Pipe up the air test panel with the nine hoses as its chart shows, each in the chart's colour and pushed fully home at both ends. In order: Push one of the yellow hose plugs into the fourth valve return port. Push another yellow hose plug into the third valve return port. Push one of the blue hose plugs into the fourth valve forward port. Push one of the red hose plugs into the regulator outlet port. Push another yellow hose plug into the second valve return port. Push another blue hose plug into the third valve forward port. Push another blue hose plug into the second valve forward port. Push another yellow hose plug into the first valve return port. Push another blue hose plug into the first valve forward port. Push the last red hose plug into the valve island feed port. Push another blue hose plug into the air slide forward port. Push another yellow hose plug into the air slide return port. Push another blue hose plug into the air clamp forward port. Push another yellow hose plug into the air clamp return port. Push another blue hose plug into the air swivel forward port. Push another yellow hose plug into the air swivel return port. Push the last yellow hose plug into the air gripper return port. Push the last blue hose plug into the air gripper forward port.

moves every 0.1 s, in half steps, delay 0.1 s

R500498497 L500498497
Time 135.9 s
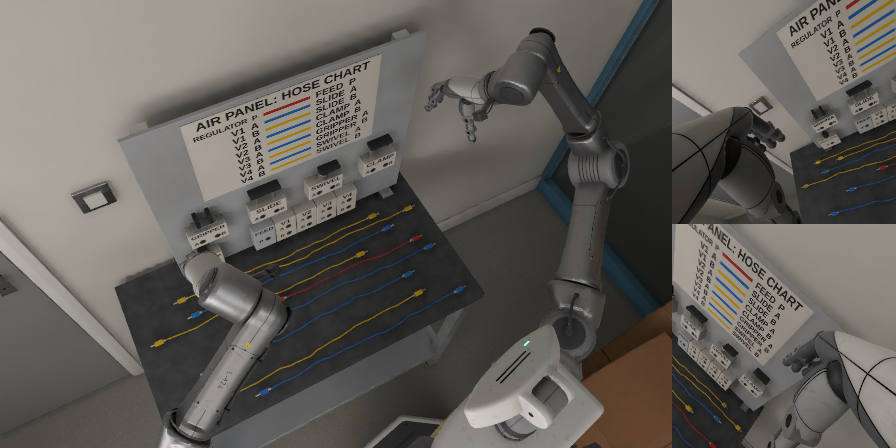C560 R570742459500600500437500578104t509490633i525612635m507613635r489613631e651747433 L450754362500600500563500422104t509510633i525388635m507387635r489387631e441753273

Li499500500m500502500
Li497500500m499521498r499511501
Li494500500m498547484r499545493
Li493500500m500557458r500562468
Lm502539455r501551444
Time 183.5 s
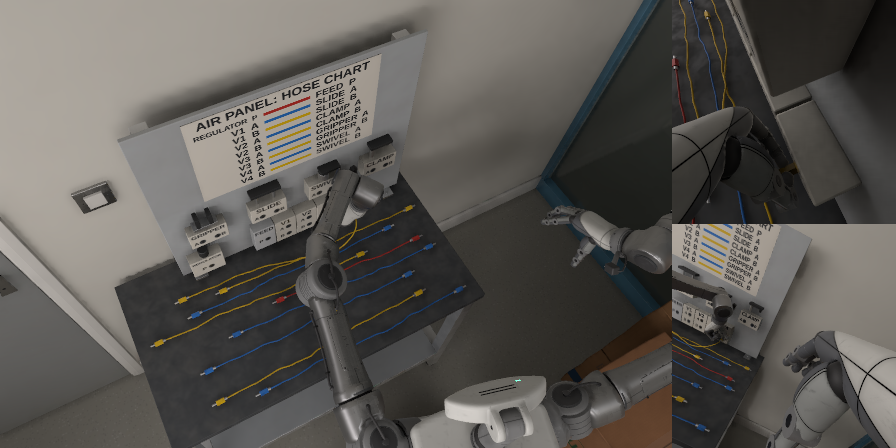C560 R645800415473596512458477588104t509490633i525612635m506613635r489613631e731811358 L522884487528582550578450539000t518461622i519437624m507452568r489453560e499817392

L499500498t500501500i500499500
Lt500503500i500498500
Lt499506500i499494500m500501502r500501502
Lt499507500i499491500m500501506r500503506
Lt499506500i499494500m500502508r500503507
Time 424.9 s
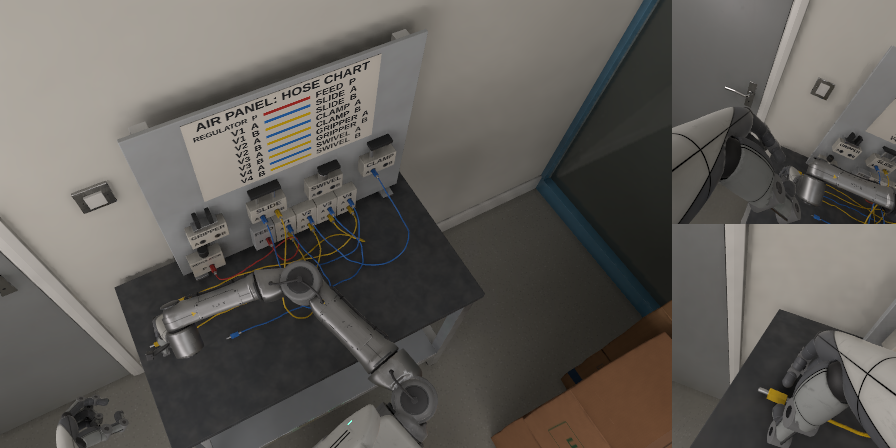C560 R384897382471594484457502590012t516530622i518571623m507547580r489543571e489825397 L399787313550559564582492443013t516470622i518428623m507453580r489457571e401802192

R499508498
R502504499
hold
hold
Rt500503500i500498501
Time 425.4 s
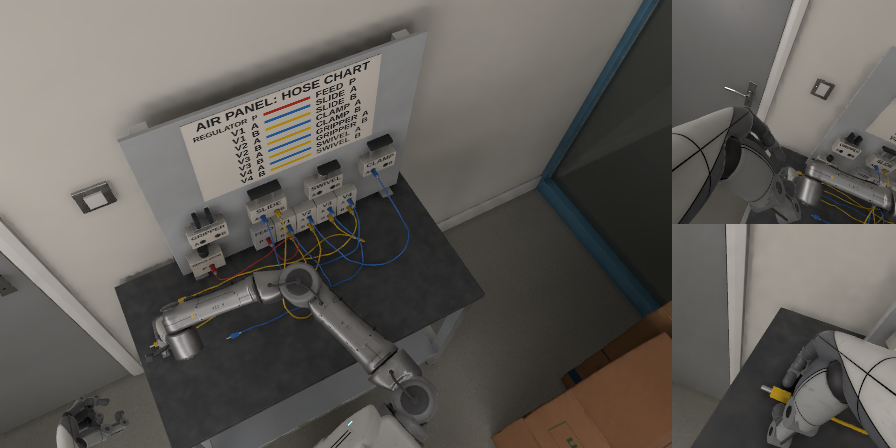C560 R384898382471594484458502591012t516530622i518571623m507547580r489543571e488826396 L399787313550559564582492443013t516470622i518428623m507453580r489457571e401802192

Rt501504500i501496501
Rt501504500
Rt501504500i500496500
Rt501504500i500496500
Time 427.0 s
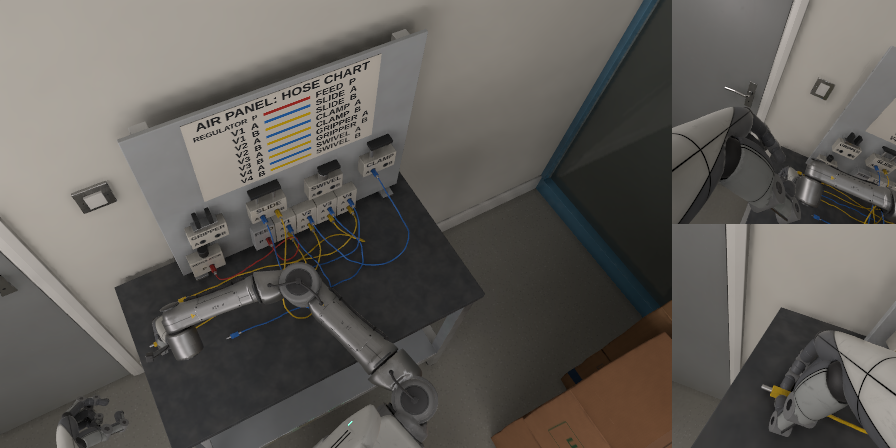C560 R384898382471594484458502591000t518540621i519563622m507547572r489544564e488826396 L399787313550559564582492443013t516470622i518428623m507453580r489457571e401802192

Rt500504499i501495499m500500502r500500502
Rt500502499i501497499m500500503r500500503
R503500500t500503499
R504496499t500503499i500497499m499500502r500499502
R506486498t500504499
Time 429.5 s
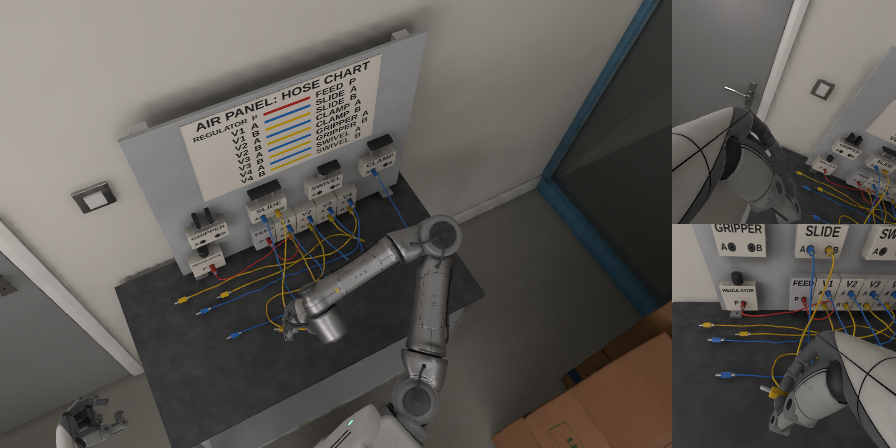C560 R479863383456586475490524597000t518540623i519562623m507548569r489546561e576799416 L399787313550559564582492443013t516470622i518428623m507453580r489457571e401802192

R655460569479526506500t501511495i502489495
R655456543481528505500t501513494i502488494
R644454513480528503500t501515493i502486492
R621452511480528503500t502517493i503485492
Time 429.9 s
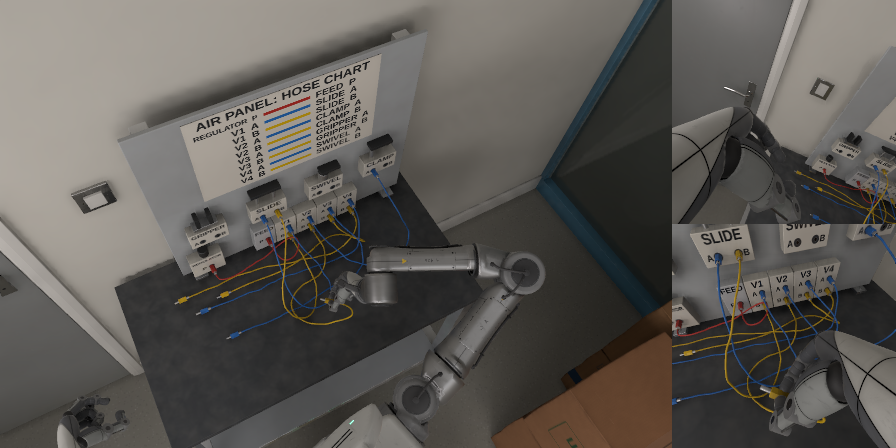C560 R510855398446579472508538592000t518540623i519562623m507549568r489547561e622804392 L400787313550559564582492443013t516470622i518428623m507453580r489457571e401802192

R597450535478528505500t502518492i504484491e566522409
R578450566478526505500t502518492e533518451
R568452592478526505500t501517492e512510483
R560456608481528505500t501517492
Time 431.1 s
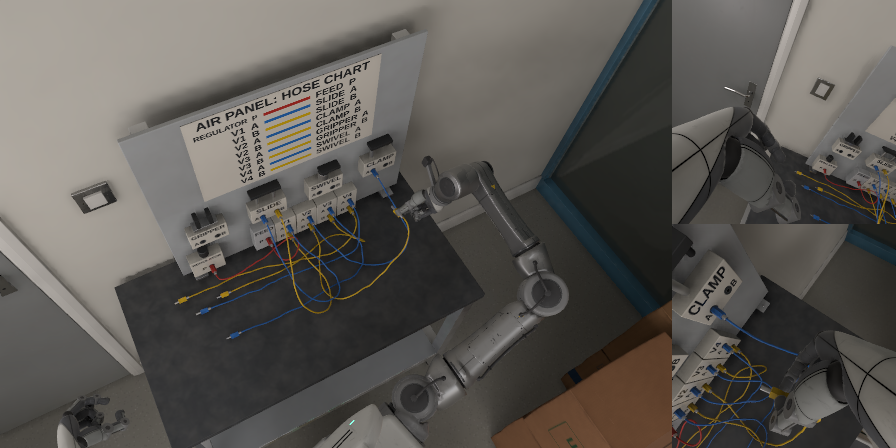C560 R553834457421559482546576547000t518540623i519562623m507549568r489547561e629806384 L399787313550559564582492444013t516470622i518428623m507453580r489457571e401802192

R507542615484526502500t501518492
R494542602487522503500t501518492
R486536585491516502500t501517492e429512562
R483526562497510500500t501517492
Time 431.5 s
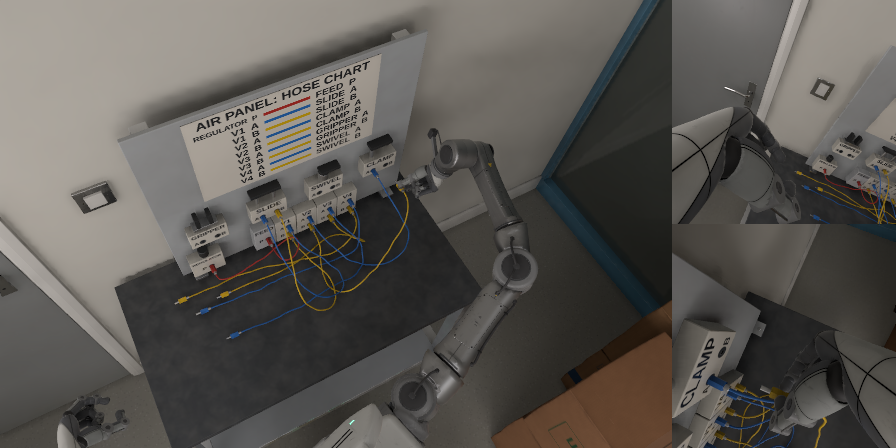C560 R556841483416554489549582528000t518540623i519562623m507549568r489547561e615809400 L399787313550559564582492444013t516470622i518428623m507453580r489457571e401802192

R481512541t501517492
R485506522t501518492
R487502513500502500500t501515493i502486493
Rt501514494i502487494
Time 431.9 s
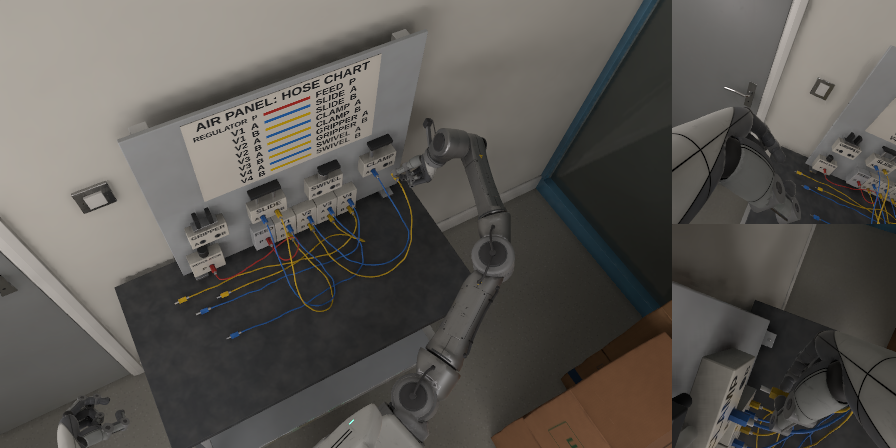C560 R553845493416553492550583524000t518540623i519562623m507549568r489547561e605810407 L399787313550559564582492443013t516470622i518428623m507453580r489457571e401802192

Rt500508496i501492496r500500499
Rt500508497i501493497
Rt500508497
Rt500508497
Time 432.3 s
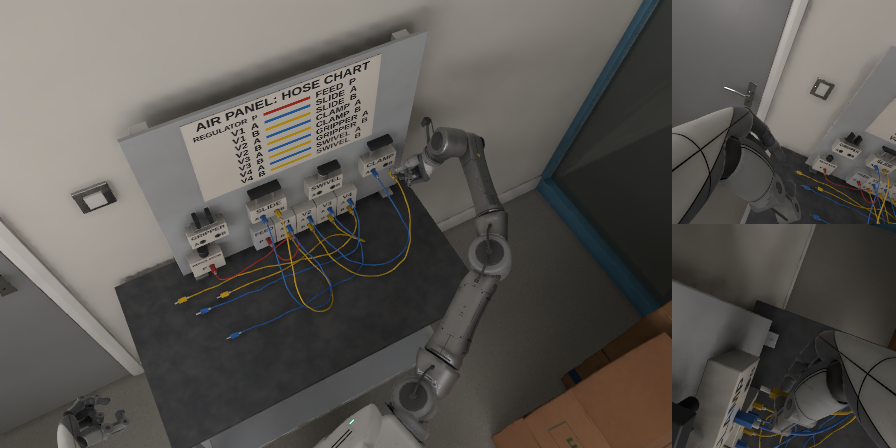C560 R552845494416553492550583524000t518540623i519562623m507549568r489547560e604810408 L399787313550559564582492443013t516470622i518428623m507453580r489457571e401802192

R499498498t500508497
Rt500508496
Rt500508496
R497496500t500508497
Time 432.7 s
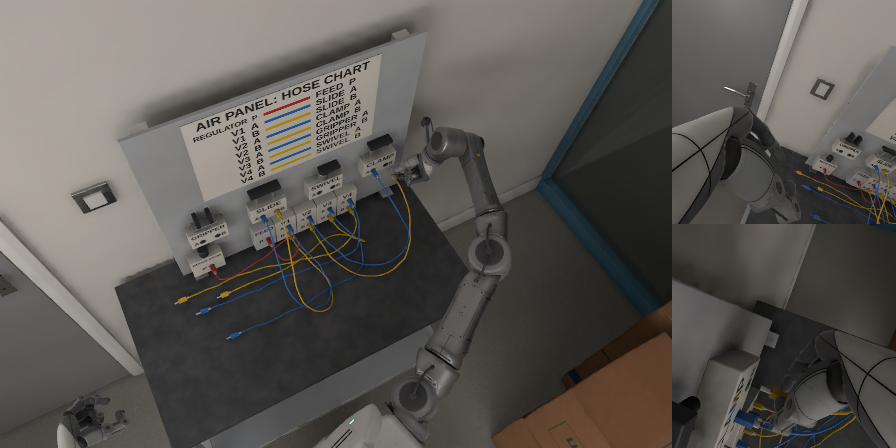C560 R552846494416553492550583524000t518540623i519562624m507549568r489547560e604811408 L399787313550559564582492443013t516470622i518428623m507453580r489457571e401802192

R494496505502498499500t500508497
R492496509t500509497
R492496512t500509497
R492496512t500508497
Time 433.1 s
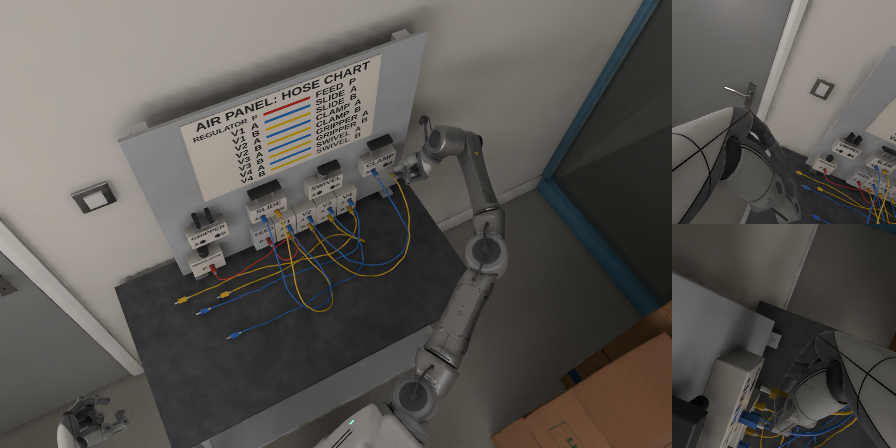C560 R551845496416554492550583525000t518540623i519562624m507549568r489547560e602811409 L399787313550559564582492443013t516470622i518428623m507453580r489457571e401802192

R493498511t500508496
R495498507t500508496
R497498505t500508496
Rt501510496i502491496r500500501
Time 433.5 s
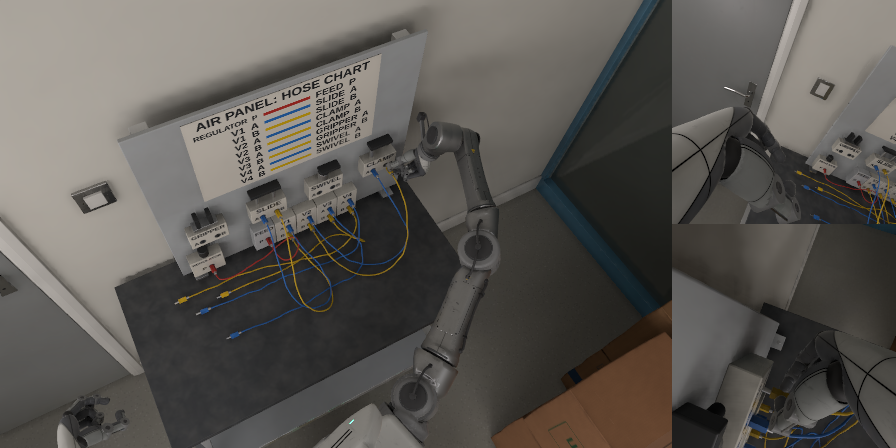C560 R550845498416554492550583525000t518540622i519562624m507549568r489547560e598812412 L399787313550559564582492443013t516470622i518428623m507453580r489457571e401802192

Rt500512495i502489494
R497498500t501514495i503488494
Rt501516494i503486493
Rt502520491i504482490
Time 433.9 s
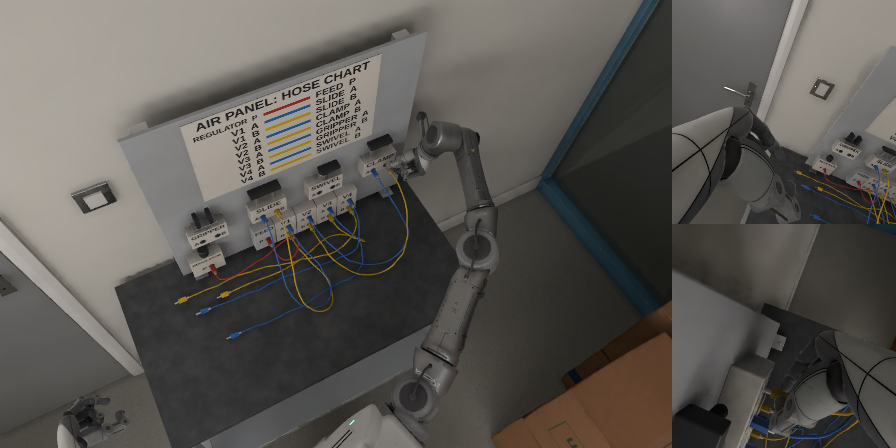C560 R550845499416554492550583525000t518540622i519562623m507549568r489547560e597812412 L399787313550559564582492443013t516470622i518428623m507453580r489457571e401802192

R497498500t503529484i505473481m500500501r500499500
R497498500t504532481i507471479
R496498501t504533481i507470478
Rt504533481m500500499
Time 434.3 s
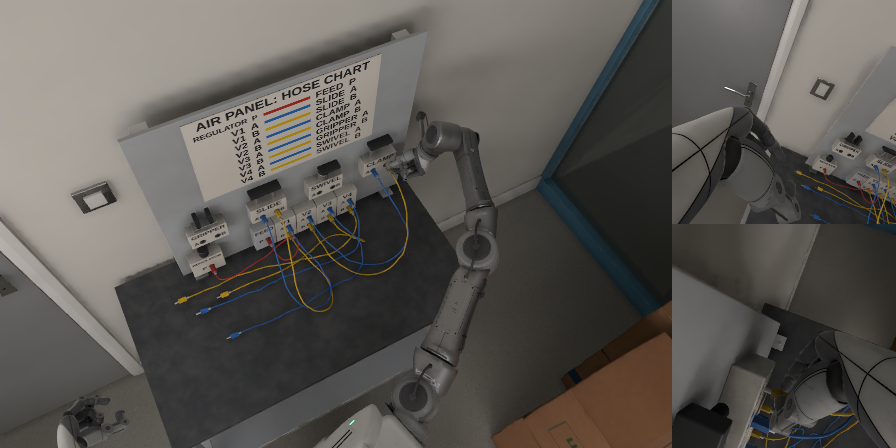C560 R549845499416554492551583525000t518541623i519562624m507549568r489546561e597812412 L399787313550559564582492443013t516470622i518428623m507453580r489457571e401802192

R494500505t504533481r500501500
R493500508t504532481
R492498509t504532481
R490498513t504532481
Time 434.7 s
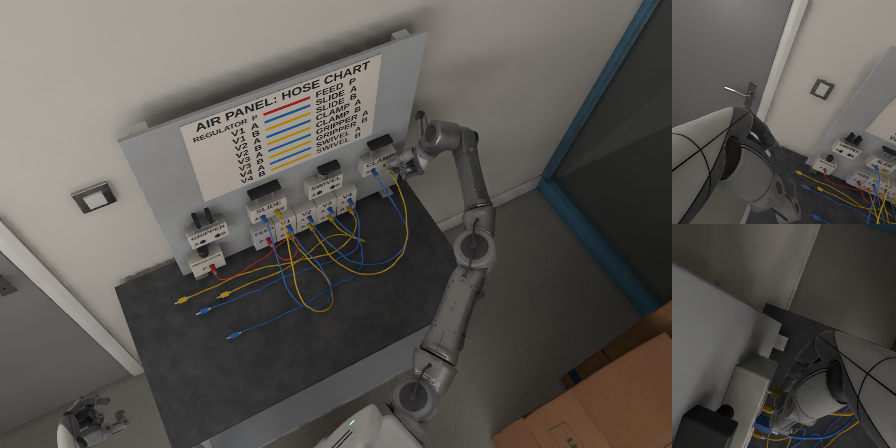C560 R549845500416554492550583524000t518541623i519562624m507549567r489547560e596812413 L399787313550559564582492443013t516470622i518428623m507453580r489457571e401802192

R490500516t504532481
R488500514t504532481
R492500509t504532481
Rt504532481
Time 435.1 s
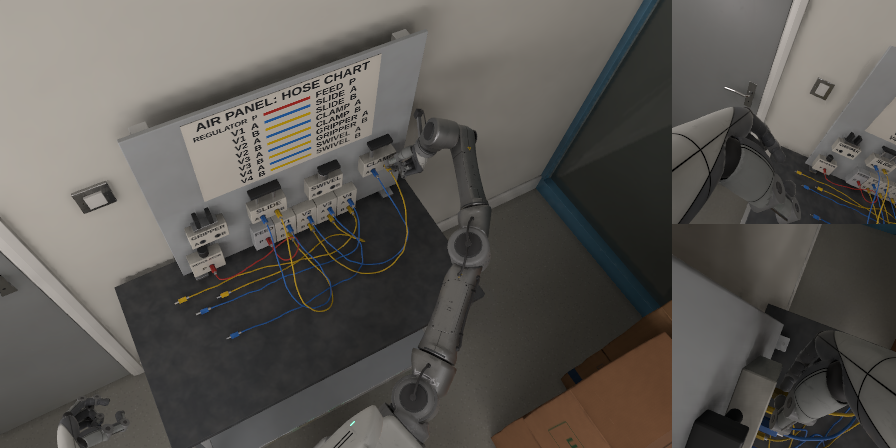C560 R548845501416554491551583524000t518541623i519562624m507549567r489547561e592813415 L399787313550559564582492443013t516470622i518428623m507453580r489457571e401802193

R497498502t504532481
R499498498t504532481
Rt504532481
Rt504532481
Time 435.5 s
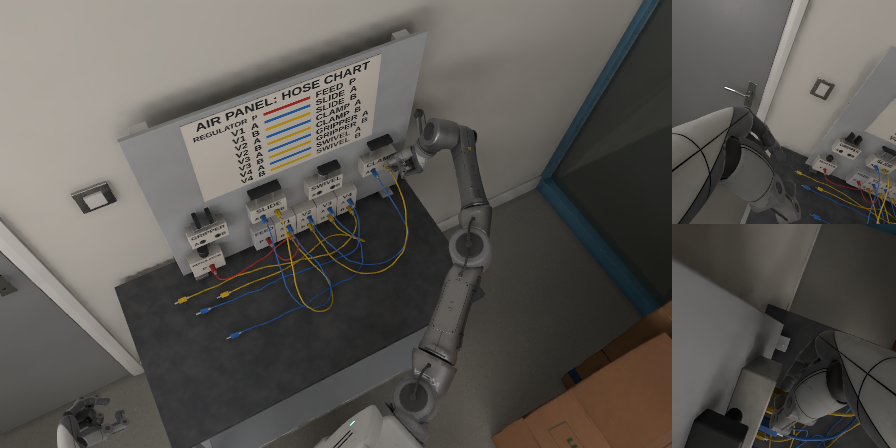C560 R548845501416554492551583524000t518541623i519562624m507549567r489547561e593813414 L399787313550559564582492443013t516470622i518428623m507453580r489457571e401802193

R497498500t504532481
Rt504532481
R500498497t504532481
Rt504532481
Rt504532481
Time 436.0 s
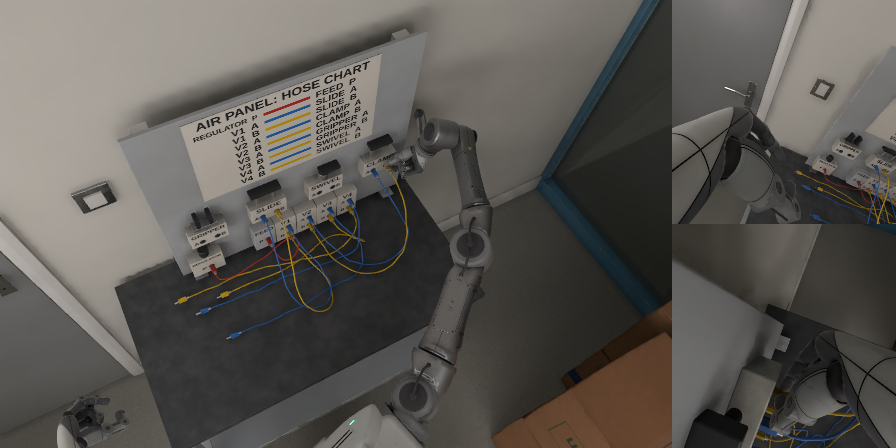C560 R548845501416554492551583524000t518541623i519562624m507549567r489547561e594812414 L399787313550559564582492443013t516470622i518428623m507453580r489457571e401802192

Rt504532481
Rt504528484i506473482
Rt501512495i502488494
Rt500499500i500500501
Ri500501500
R499498498
Rt500499500i500501500
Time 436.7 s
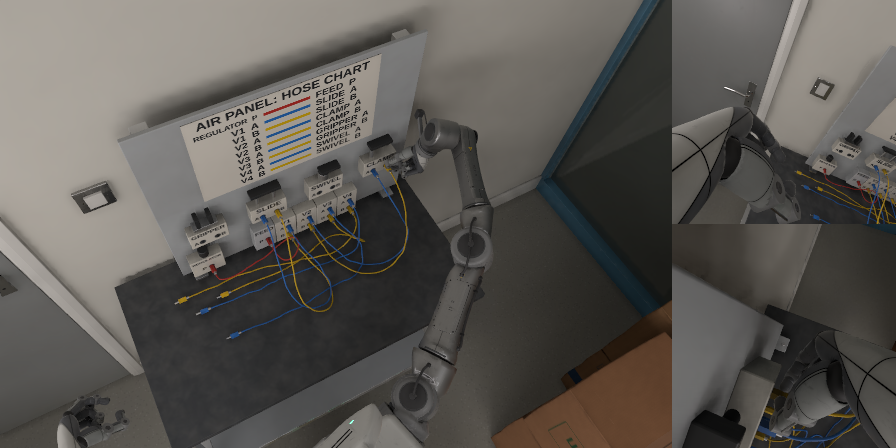C560 R549845501416554492550583525000t518539623i519563624m507549567r489547561e594812414 L399787313550559564582492443013t516470622i518428623m507453580r489457571e401802192

Rt500498500i500503500
Rt499493500i499507500m500499503r500499502
Rt499490499i499510499m500498507r500497506
Rt499493500i499506500m500498508r500497507
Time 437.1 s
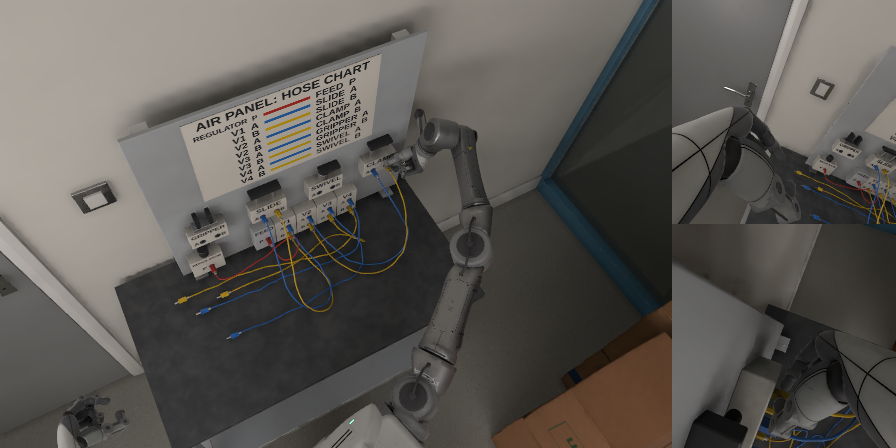C560 R548845501416554492550583525005t517537623i519567624m507549568r489547561e594812414 L399787313550559564582492443013t516470622i518428623m507453580r489457571e401802192

Rt500497500i500501500m500499507r500498507
Rm500500505
Rm500501504r500500503
hold
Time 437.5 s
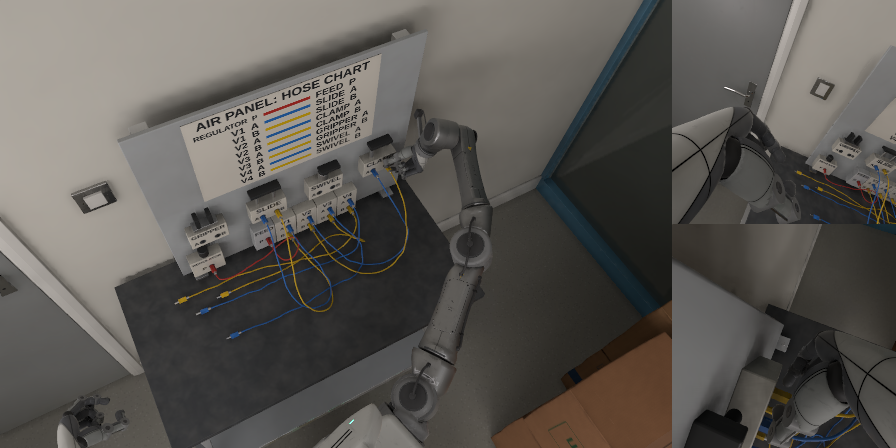C560 R548845501416554492550583525013t516530623i518572624m507546578r489543570e594812414 L399787313550559564582492443013t516470622i518428623m507453580r489457571e401802192

hold
R502496496
R505494496
R512488493
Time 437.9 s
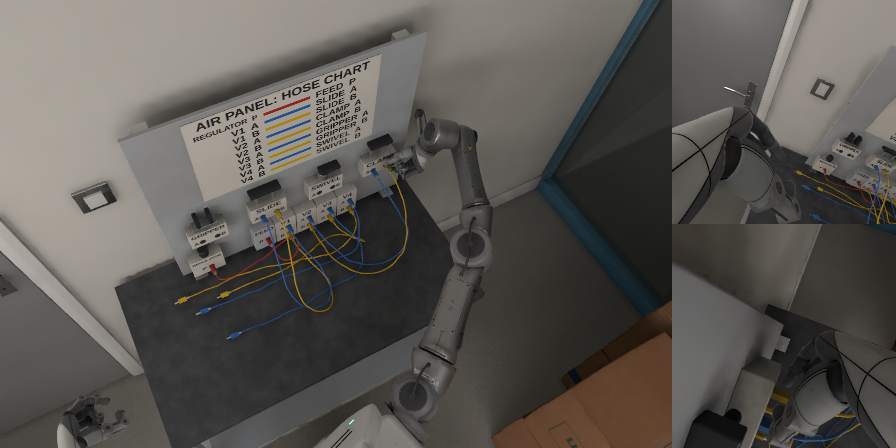C560 R548845501416554492550583525013t516530623i518572624m507547580r489544571e594812414 L399787313550559564582492443013t516470622i518428623m507453580r489457571e401802192

R519484485502498499500
R518478471503496498500
R511472456504492499500
R491470438509488498500
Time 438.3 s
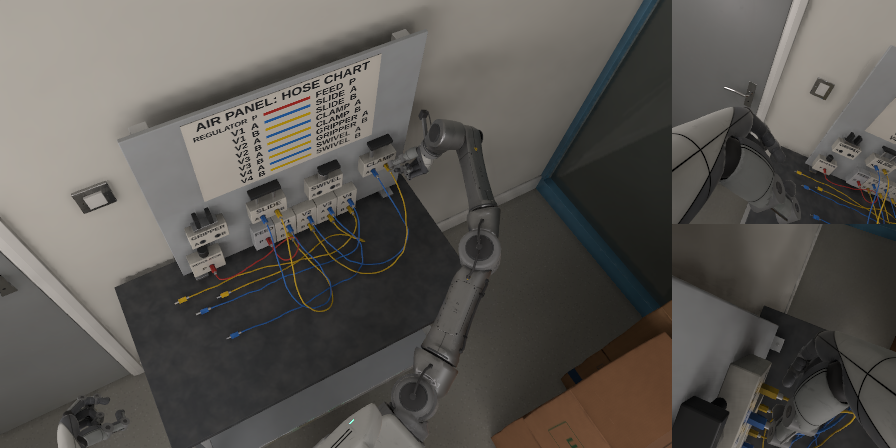C560 R552842497417555491551582527013t516530623i518572624m507547580r489544571e598811411 L399787313550559564582492443013t516470622i518428623m507453580r489457571e401802192

R471470426513484497500
R452474421515478496500
R436480420515476496500
R425486425515474496500
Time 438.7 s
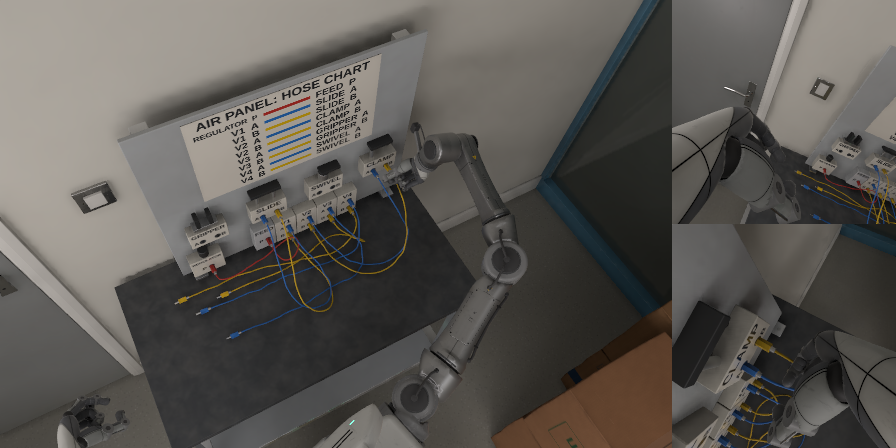C560 R544837481420558486549577542013t516530623i518572624m507547580r489544571e611807402 L399787313550559564582492443013t516470622i518428623m507453580r489457571e401802192

R418490430516474495500
R416494434516474495500
R415496435516474495500
R413498436515476496500
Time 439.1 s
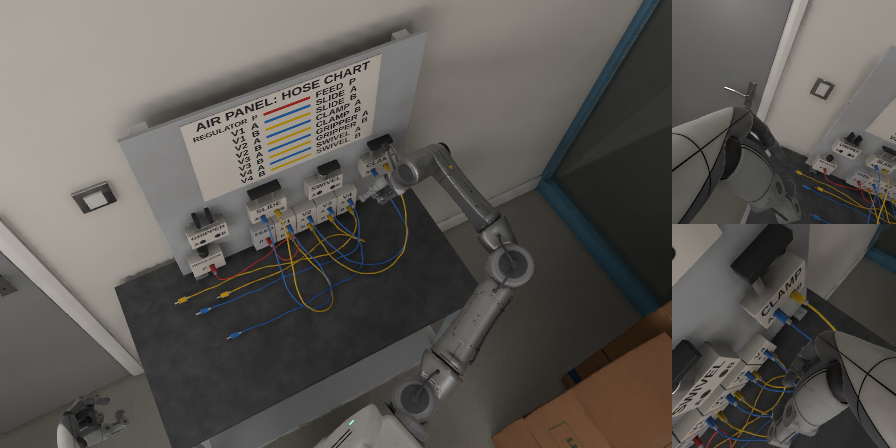C560 R527835466426564479542568559013t516530623i518572624m507547580r489544571e613806400 L399787313550559564582492443013t516470622i518428623m507453580r489457571e401802192

R412500437515476496500e476490514
R410502441517474496500e468486518
R410504441517474496500
R410506441516476495500
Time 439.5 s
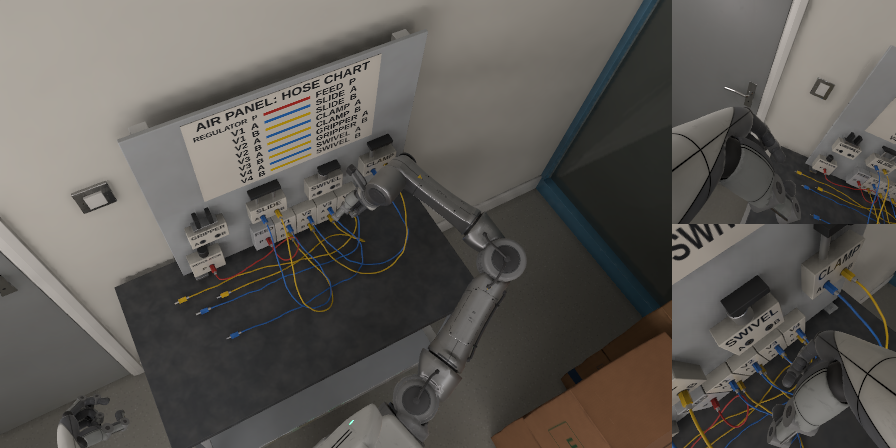C560 R507836453433569474532558575013t516530623i518572624m507547580r489544571e608803403 L399787313550559564582492443013t516470622i518428623m507453580r489457571e401802192

R409508444516476495500
R409510444517476496500
R409512447517476496500
R409514447516476498500e429488526
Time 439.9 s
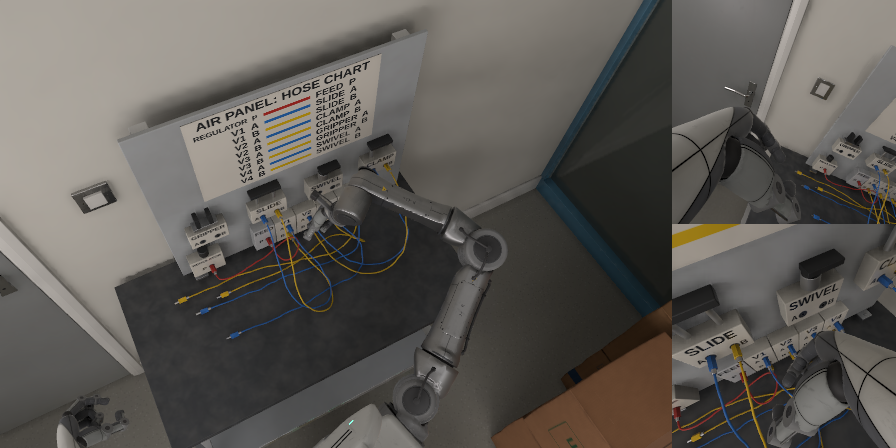C560 R487839441441576472519547586013t516530623i518572624m507547580r489544571e597802409 L399787313550559564582492443013t516470622i518428623m507453580r489457571e401802192

R409518447516476495500e425486524
R409520450517476496500e419490524
R410524451517476496500e417494521
R411530453517476496500e413498519
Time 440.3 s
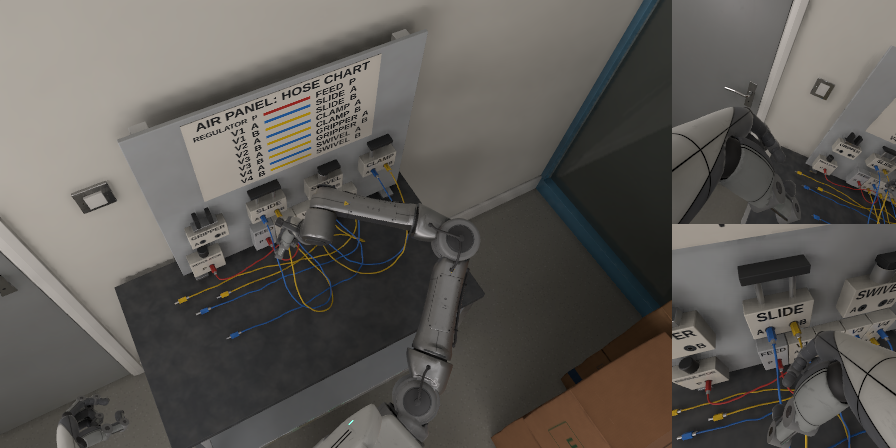C560 R467844430449581472504535594013t516530623i518572624m507547580r489544571e581799414 L399787313550559564582492443013t516470622i518428623m507453580r489457571e401802192

R411532453517476496500e410500515
R414538456517476496500e409504511
R415544458517476496500e409508508
R418552461517476496500e407514505
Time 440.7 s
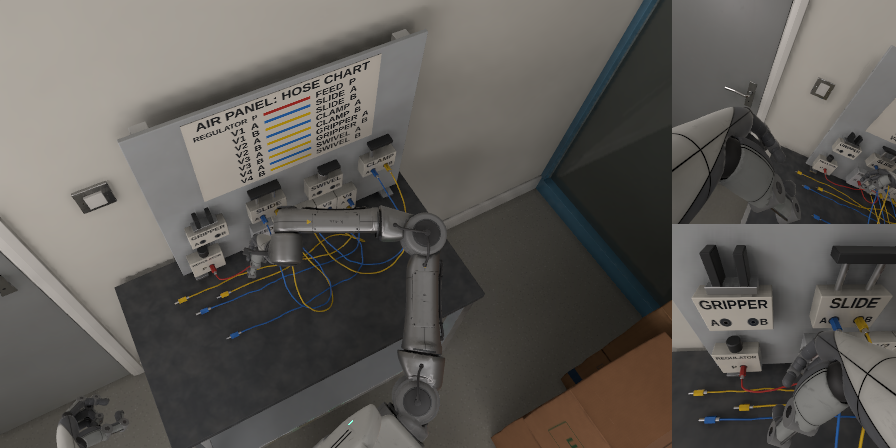C560 R447852420457587474487522597013t516530623i518572624m507547580r489544571e562799418 L399787313550559564582492443013t516470622i518428623m507453580r489457571e401802192

R421558466517476496500e410518503
R429566469517478496500
R435572473516478498500
R441580478516478498500
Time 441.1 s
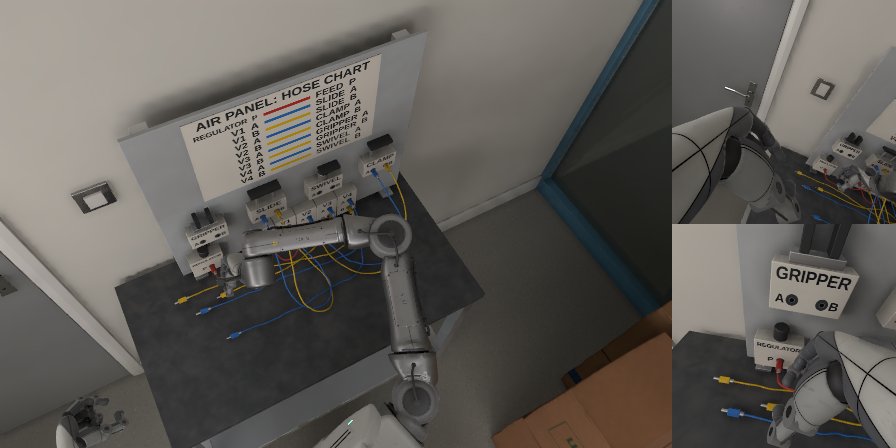C560 R430866413466591478470511595013t516530623i518572624m507547580r489544571e542802418 L399787313550559564582492443013t516470622i518428623m507453580r489457571e401802192

R449584482516480498500
R460580486512486498500
R473572491507492499500
R483554495506496501500
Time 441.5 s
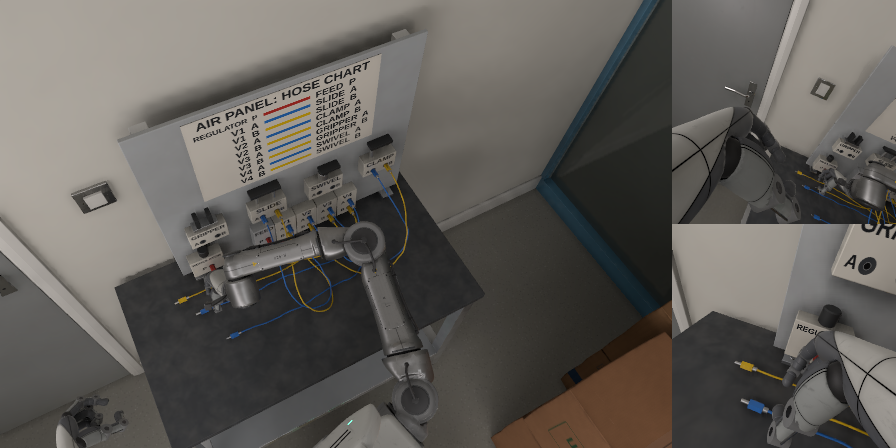C560 R419884409471594483457503590013t516530623i518572624m507547580r489544571e528811417 L399787313550559564582492443013t516470622i518428623m507453580r489457571e401802192

R494538499503498500500
R500520500
hold
R503498500
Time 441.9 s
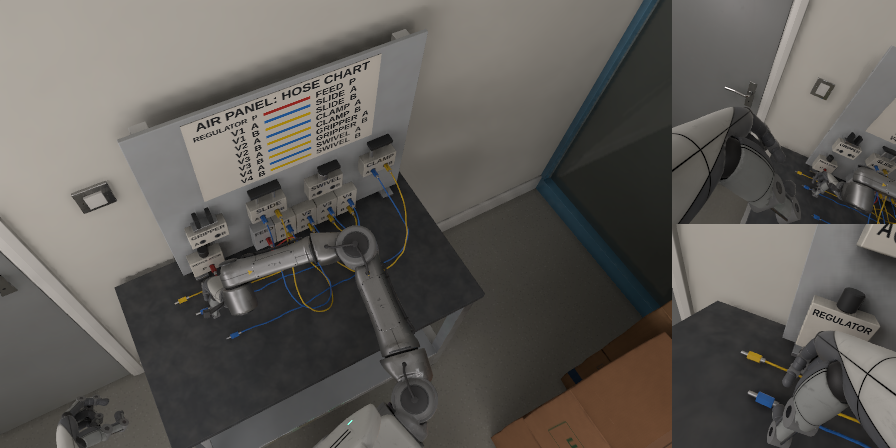C560 R417891408471594484456502590013t516530623i518572624m507547580r489544571e523816417 L399787313550559564582492443013t516470622i518428623m507453580r489457571e401802192

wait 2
R499502498
R496508498
R492518496
R489524493500502500500
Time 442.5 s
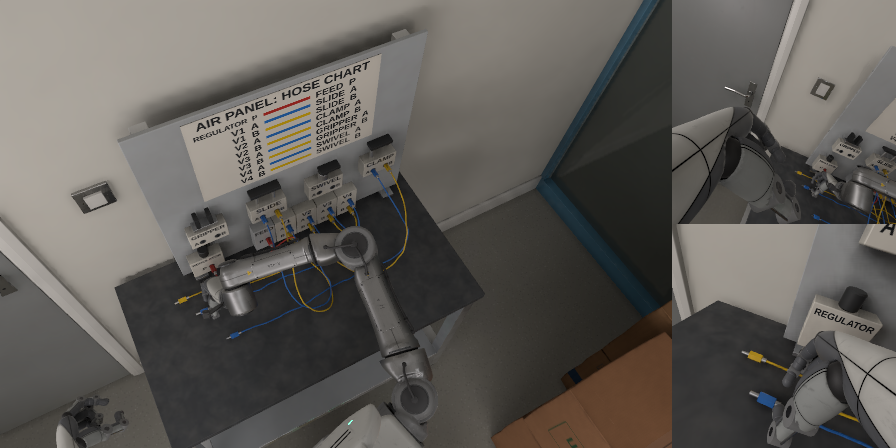C560 R417892408471594484456502590013t516530623i518572624m507547580r489544571e522816417 L399787313550559564582492443013t516470622i518428623m507453580r489457571e401802192

R489524493
R493522495
R496516495
R499508498
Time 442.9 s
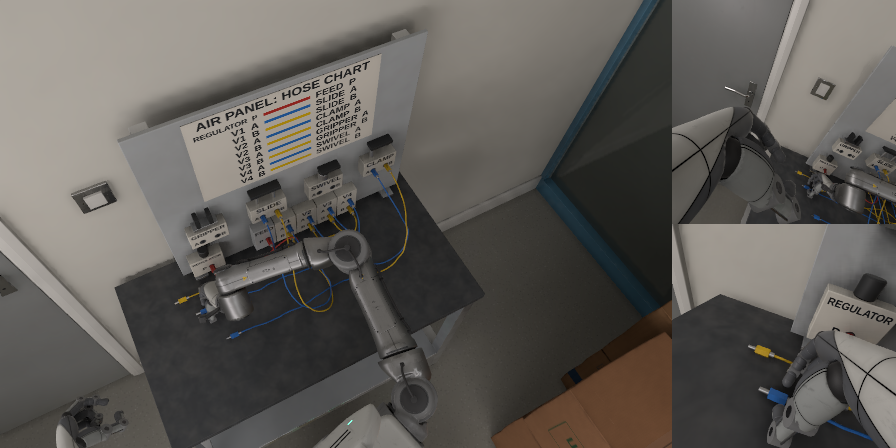C560 R414898407471594484457502590013t516530623i518572624m507547580r489544571e519820416 L399787313550559564582492443013t516470622i518428623m507453580r489457571e401802192

R500504497
R502504499
Ri499500501
R502504499
Rt500501500
Rt501505500i500497501
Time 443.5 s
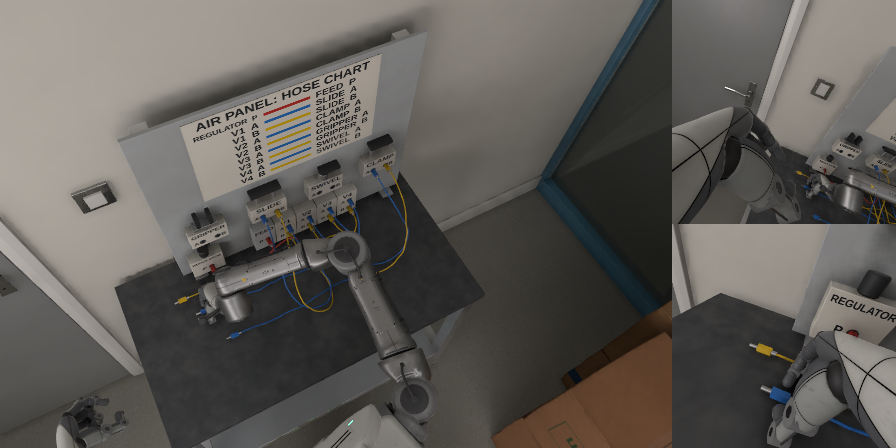C560 R414898407471594484457502590013t516530622i518571623m507547580r489544571e518821416 L399787313550559564582492443013t516470622i518428623m507453580r489457571e401802192

Ri501496501
Rt501505500i501496500
Rt501505500i501495500
Rt501505500
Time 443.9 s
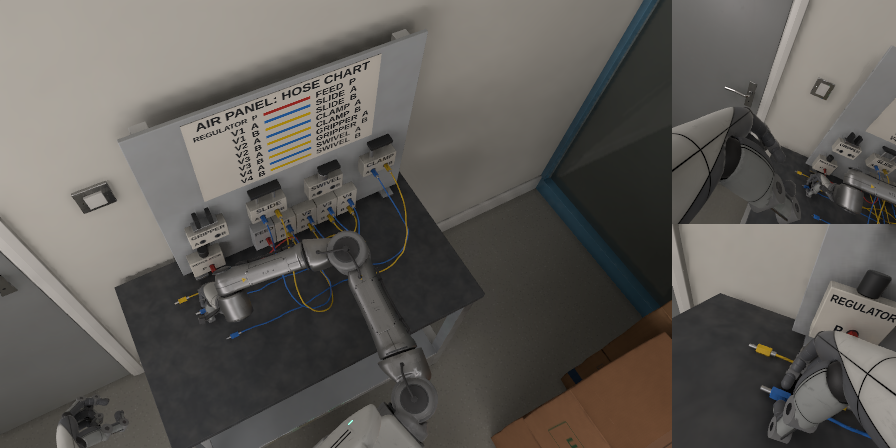C560 R413898407471594484457502590006t517535622i519567623m507547580r489544571e518821416 L399787313550559564582492443013t516470622i518428623m507453580r489457571e401802192

Rt501504500i500496500
Rt500502499i500498499
Rt501514494i502486493m500500498r500500498
Rt503526488i505476486m500500496r500500497
Rt503530485i506473482r500500497
